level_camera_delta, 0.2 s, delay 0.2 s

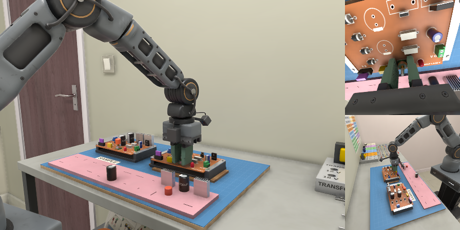R 23 247 723, 0 100 0, 80 0 -60, 21. Base. Camera 306, 0 17 99, 100 1 0

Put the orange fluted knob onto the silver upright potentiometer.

R499471496500500500500 B500500500
